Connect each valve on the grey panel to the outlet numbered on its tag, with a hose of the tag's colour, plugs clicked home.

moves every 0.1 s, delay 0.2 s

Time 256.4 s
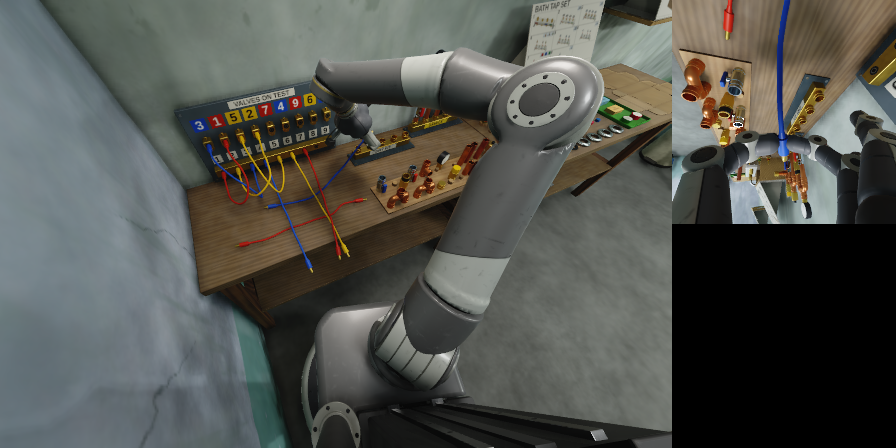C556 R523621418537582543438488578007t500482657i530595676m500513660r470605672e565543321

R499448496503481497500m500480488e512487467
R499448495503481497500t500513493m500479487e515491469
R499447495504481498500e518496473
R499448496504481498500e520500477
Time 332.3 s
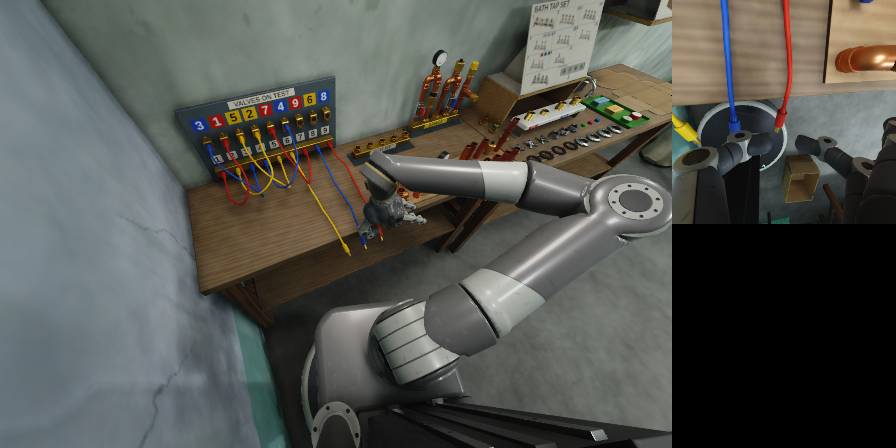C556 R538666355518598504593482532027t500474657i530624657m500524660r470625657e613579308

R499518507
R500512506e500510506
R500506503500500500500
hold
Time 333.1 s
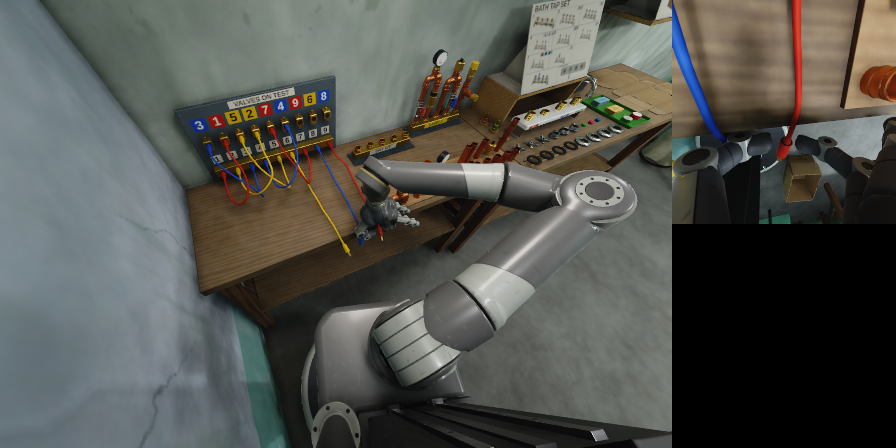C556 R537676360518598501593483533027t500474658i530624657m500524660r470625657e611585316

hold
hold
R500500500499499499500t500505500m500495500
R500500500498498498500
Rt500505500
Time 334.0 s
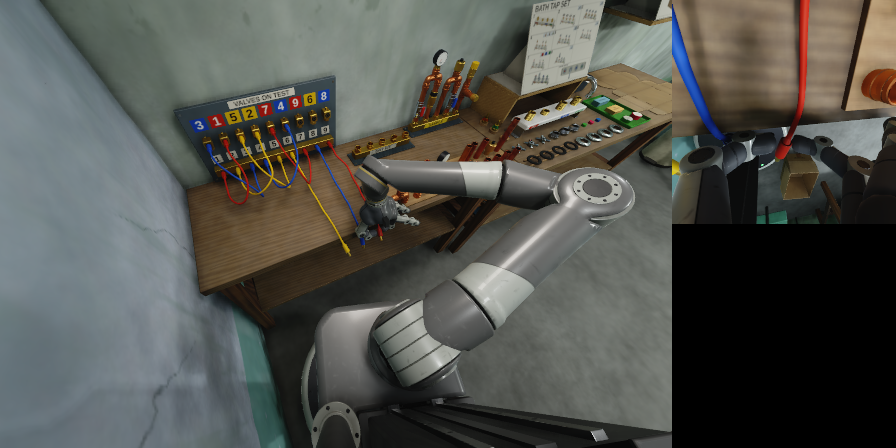C556 R537675359519598500592482535016t500479658i530624657m500519660r470625657e610584317

Rt500504497i500498502m500493496r500497503
R500497500t500509494i500493506m500484491r500493506
R500492500t500512492m500478487r500493506
R500484500i500492506m500480489r500492506
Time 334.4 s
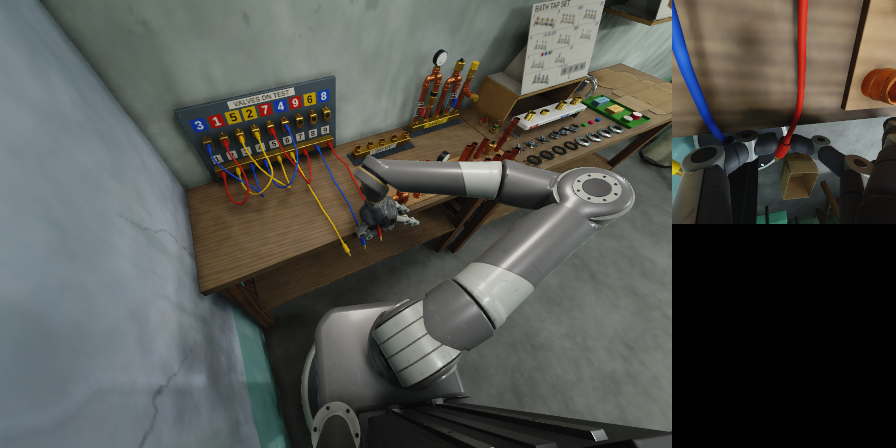C556 R537675359519598500592482535012t500481658i530624657m500516660r470625657e610584317

R500476500t500512494i500492506r500492506
R500466500i500492506r500492506e498483490
R500458501500499500500i500492505r500492505e497481488
R498456503500496500500i500492505r500492505e493477489
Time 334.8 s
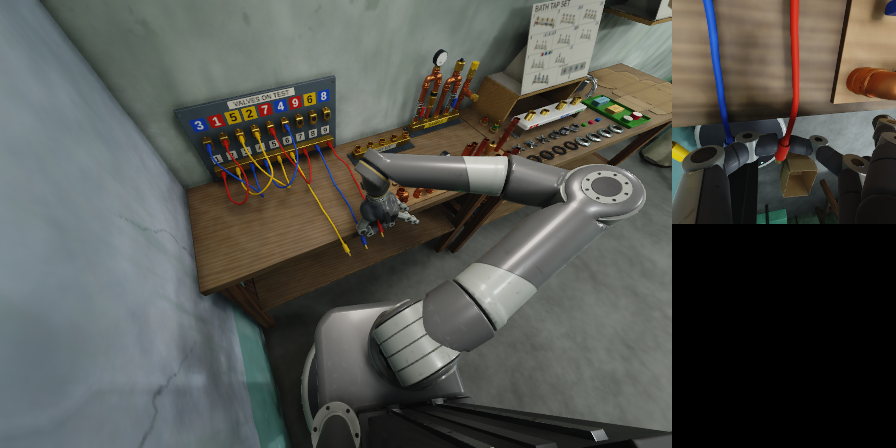C556 R537669359519598500592482535008t500482657i530615665m500513659r470615665e609579315

R494458506499490499500i500492505r500492505e488475494
R489461511498482498500i500492505r500492505e483474500
R485465514498476497500i500493504r500493504e479475504
R483467517499473496500e478476504
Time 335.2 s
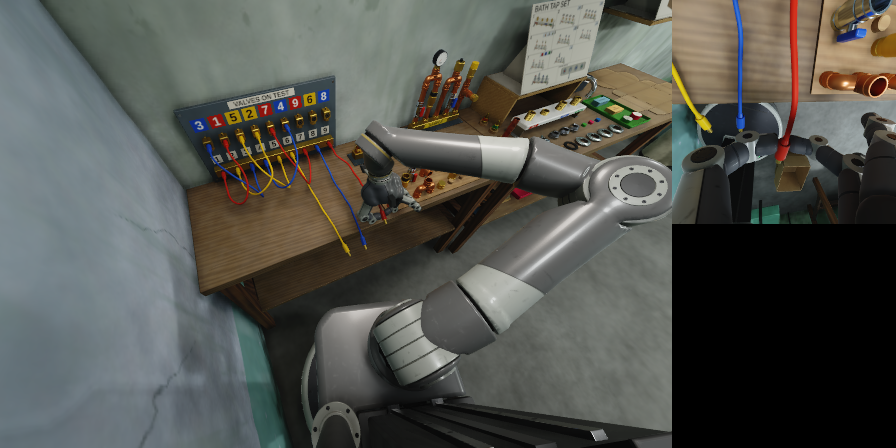C556 R536650361520598501589482542008t500482657i530605671m500513659r470605671e607570310

R483468517500472496500e479478502
R483468517500471496500e481480501
R483471517500471497500i500498500r500498501
R483479517501471497500
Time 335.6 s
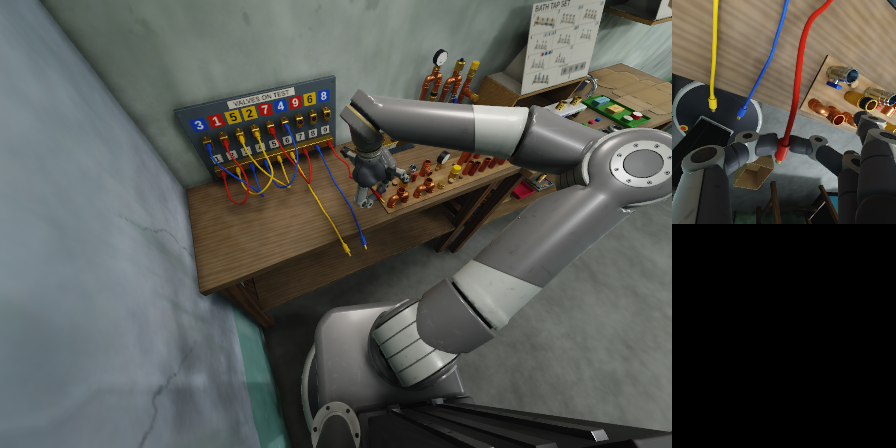C556 R529635368523597508564478573008t500482657i530599675m500513659r470599675e597559311

R483488516501471497500i500498501
R483495516502471497500e494500507
R483499517502471497500e498504508
R484500517503471497500e500505508
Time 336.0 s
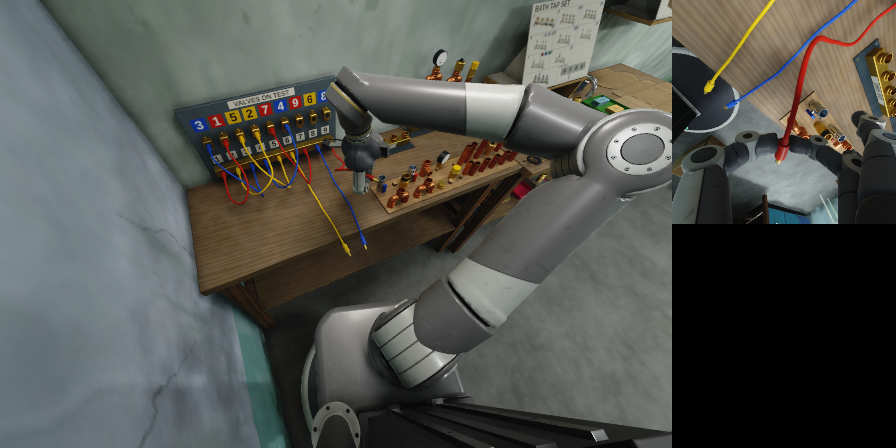C556 R521625376522596519525476594008t500482657i530596675m500513659r470598676e591553312

R483500517503471498500e502507507
R483499516503472499500e504508506
R483497517503472499500e505509505
R483494516504471499500e506511505
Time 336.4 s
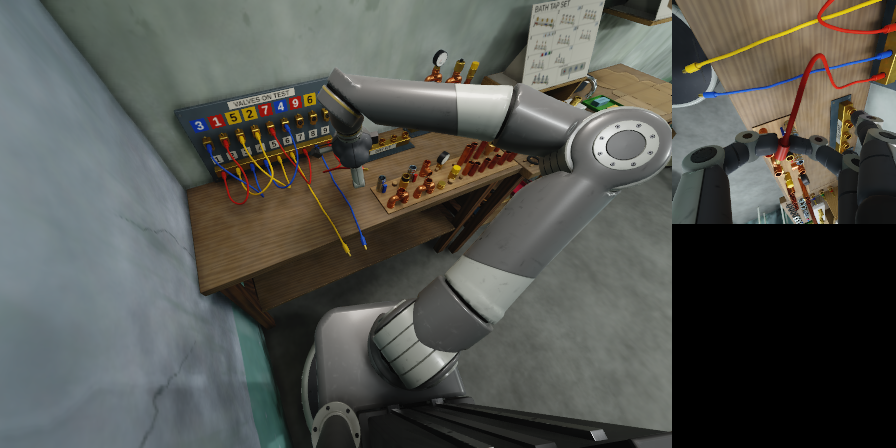C556 R514625383515594531480473594008t500482657i530596676m500513659r470597676e590555316

R483492516504471499500e507513506
R484491517504471500500
R483491517504471501500
R483491516504472501500
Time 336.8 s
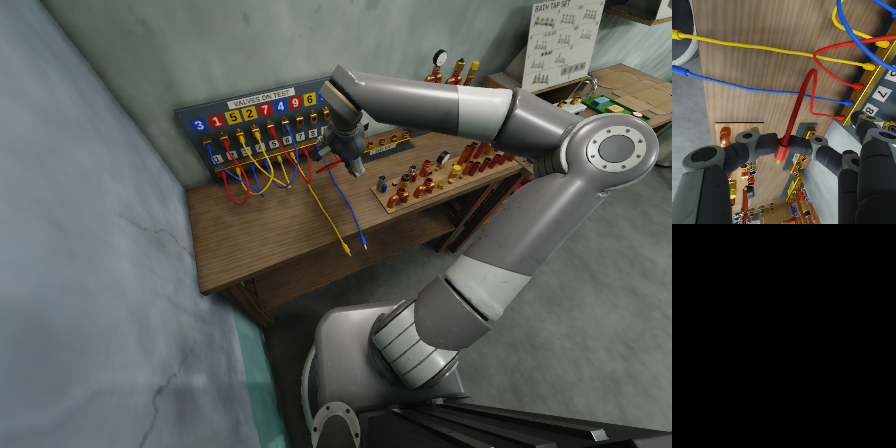C556 R506622391502592539441469575008t500482657i530596676m500513659r470597676e592559319

R483492516504471501500e506519511
R483495517503471501500e506523514
R484497518503471502500e504524516
R483498517503471502500e502524516
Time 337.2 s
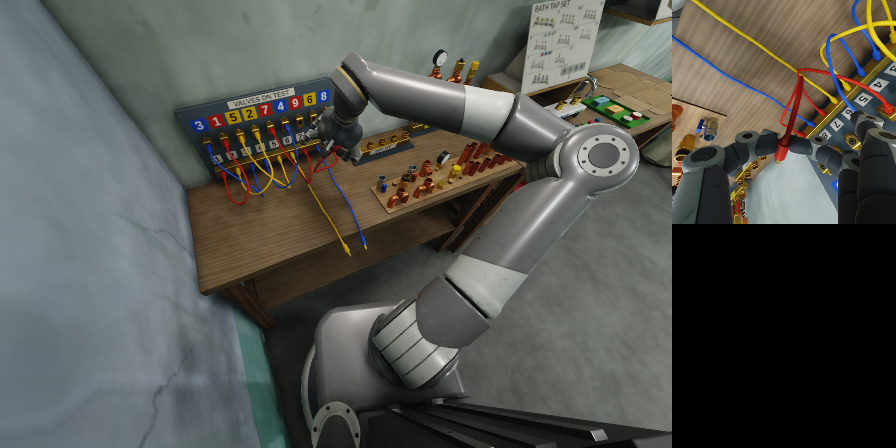C556 R497619398483590541415466540008t500482657i530596676m500513659r470597676e595566322

R483499517503472502500e498524518
R483499517503472503500e495524519
R483499518503472503500e492523520
R484502519502476503500
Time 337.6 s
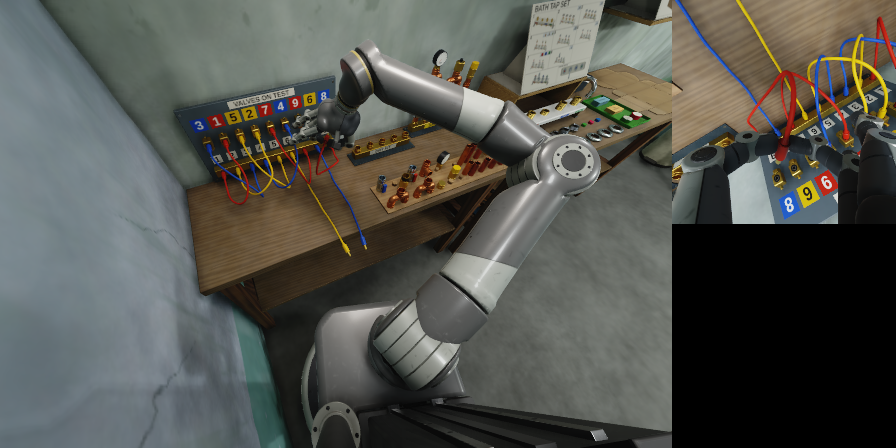C556 R489617406464588532407463499008t500482657i530596676m500513659r470597676e595576330

R485506521501483502500
R486510524501491501500
R487512525501497501500
R490511520
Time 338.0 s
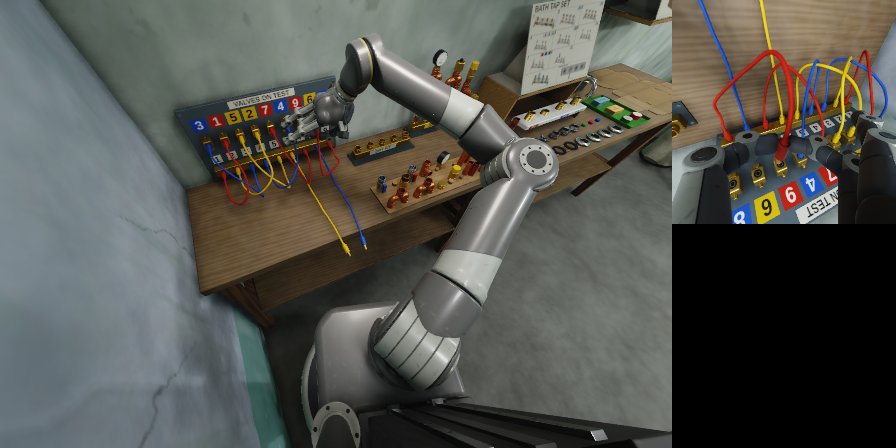C556 R482619414451585519415460466008t500482657i530596676m500513659r470597676e589584339

R494508514
R498503507
Re499504502
hold
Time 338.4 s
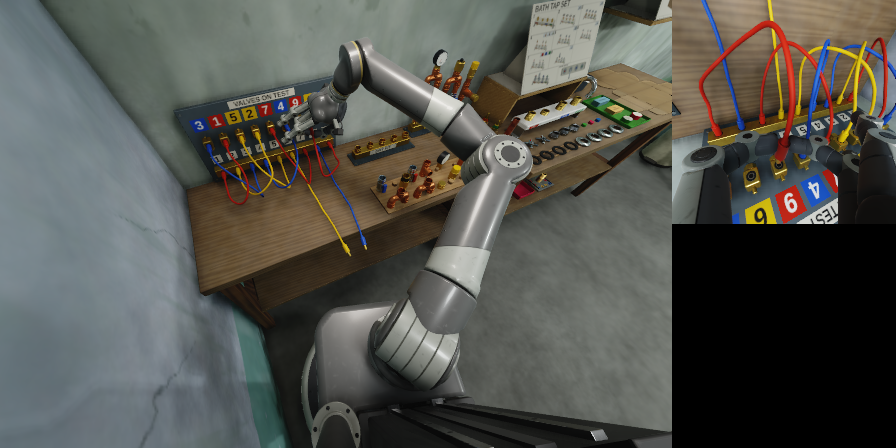C556 R478623423450585518417459463008t500482657i530596676m500513659r470597676e582587345

hold
hold
hold
hold
R497502506500496500500
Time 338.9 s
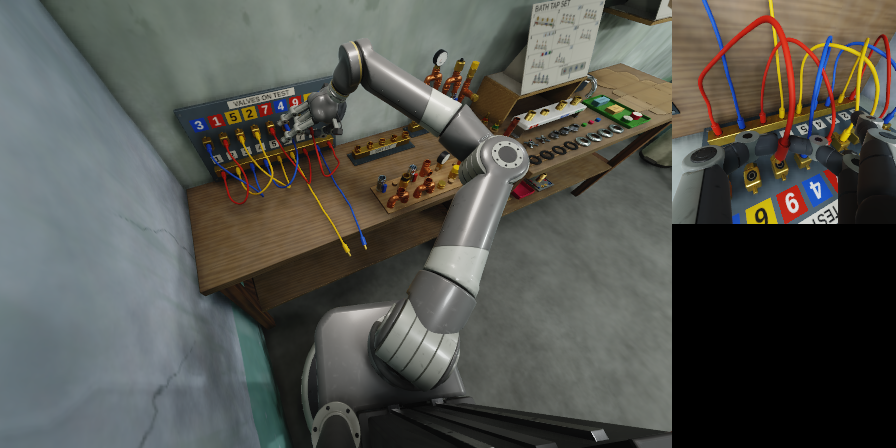C556 R478623424450585519417459463008t500482657i530596676m500513659r470597676e582588345

R493504514499493499500
R490507521499491499500
R488508523499490499500
R489507520499493499500
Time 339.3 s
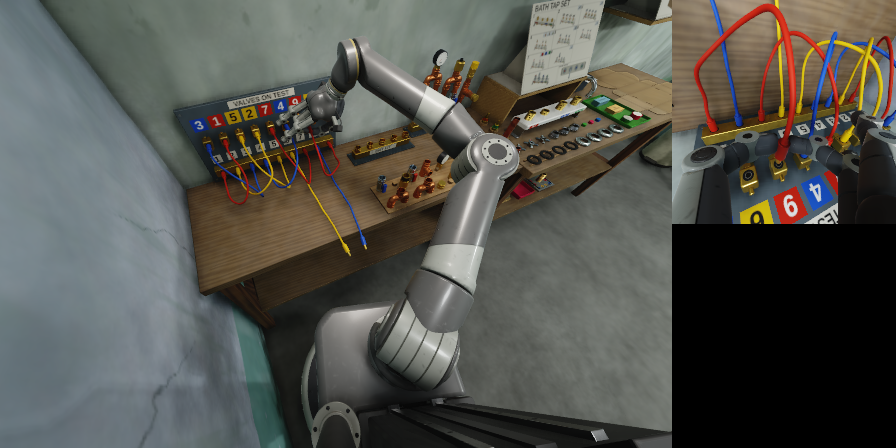C556 R476624428450585514419459457008t500482657i530596676m500513659r470597676e578588347

R489506516500496499500
R492505511
R493504508
R495503506
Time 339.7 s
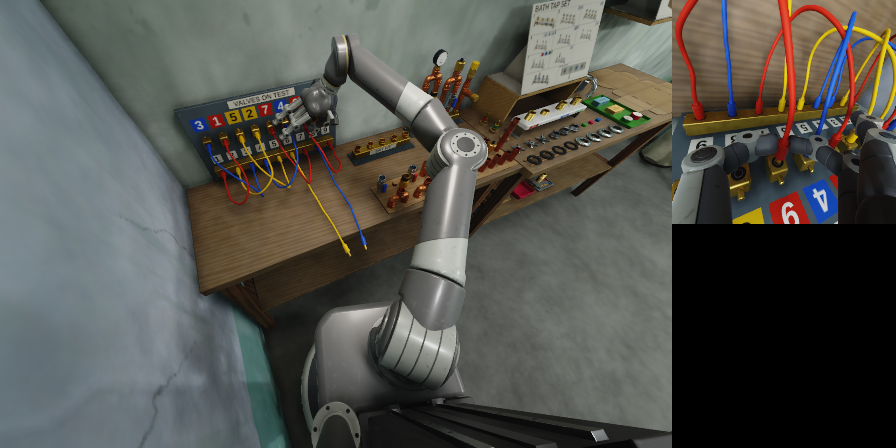C556 R471627436450586508423460450008t500482657i530596676m500513659r470597676e565589353

R496502505
R498501506
R497500506e493504504
R497499506
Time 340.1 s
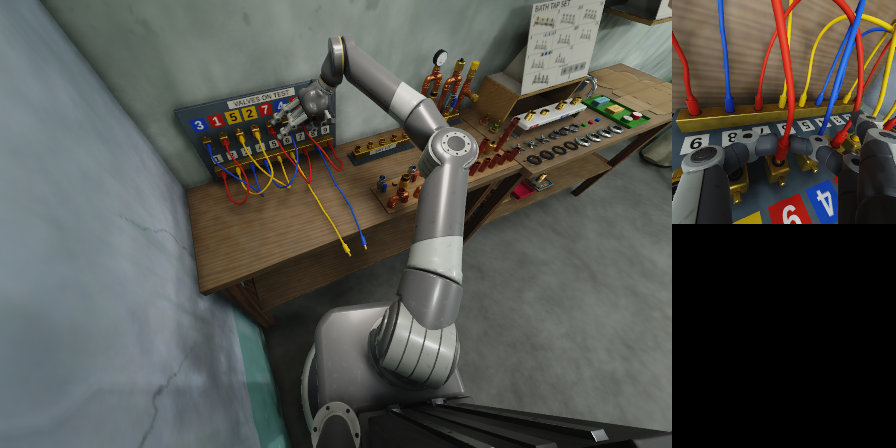C556 R469629439450586508423460450008t500482657i530596676m500513659r470597676e561590355

R497500506
hold
hold
hold
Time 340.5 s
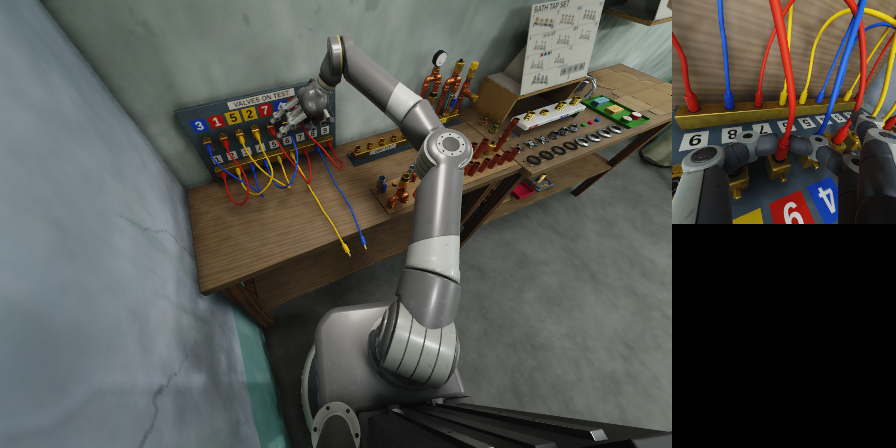C556 R468629440450586509423460450008t500482657i530596676m500514659r470597676e559591356

hold
R498500505
R497500507
R496500509
R495501511
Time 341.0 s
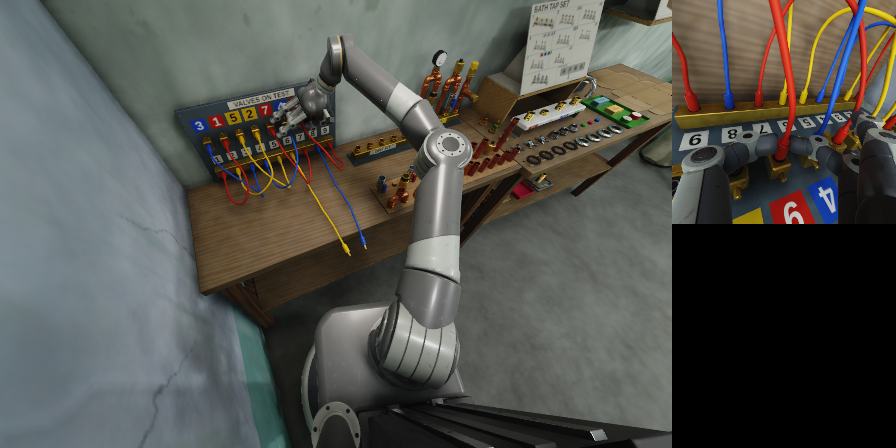C556 R468629441450586509423460450008t500483657i530596676m500514659r470597676e559591356

R495501512
R495500510
hold
hold
